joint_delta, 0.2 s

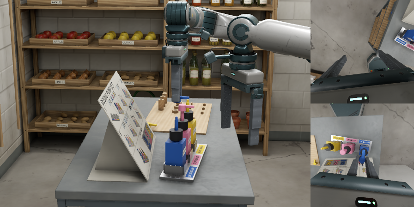R joints 102 13 -86 69 -81 101 92, 695 -40 259, -1 -1 -100, 56 83 -1, 25. L joints 106 42 -94 82 -79 99 -139, 675 313 254, 0 0 -100, 0 -100 0, 128. Torso joints 710. Base. Camera 1323 1401 679, -35 -90 -27, -93 36 0

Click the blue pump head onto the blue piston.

R487491495499489483504475 L500500500501500500501500 B500500500
